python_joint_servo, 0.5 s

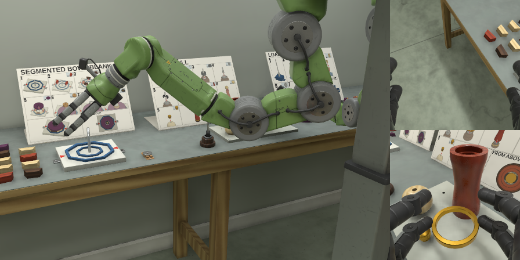R joints 22 -12 46 54 95 -76 27, 622 -184 75, 71 64 -28, 67 -74 0, 52, tips 18 -34 147, 18 34 146, -18 35 147, -18 -36 147. L joints 53 -24 82 69 27 -95 120, 406 635 256, 43 61 -67, 82 -57 0, 126, tips 18 74 147, 18 -74 147, -18 -74 147, -18 74 147. Torso joints 705. Base. Camera -634 949 603, 78 -52 -34, -55 -83 2
right.servo_j([0.389, -0.217, 0.805, 0.940, 1.651, -1.333, 0.466])
right.gripper.move(0.052)
right.move_thumb(0.018, -0.034, 0.147)
right.move_index(0.018, 0.034, 0.146)
right.move_middle(-0.018, 0.035, 0.147)
right.move_ring(-0.018, -0.036, 0.147)
left.servo_j([0.918, -0.422, 1.439, 1.205, 0.465, -1.654, 2.100])
left.gripper.move(0.126)
left.move_thumb(0.018, 0.074, 0.147)
left.move_index(0.018, -0.074, 0.147)
left.move_middle(-0.018, -0.074, 0.147)
left.move_ring(-0.018, 0.074, 0.147)
torso.move(0.705)
base.move(0.000, 0.000, 0.000)

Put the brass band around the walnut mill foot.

right.servo_j([0.163, -0.495, 1.024, 1.209, 1.434, -1.170, 0.724])
right.move_thumb(0.018, -0.034, 0.146)
right.move_index(0.018, 0.034, 0.147)
right.move_middle(-0.018, 0.029, 0.146)
right.move_ring(-0.018, -0.029, 0.146)
left.servo_j([0.918, -0.421, 1.438, 1.204, 0.466, -1.653, 2.100])
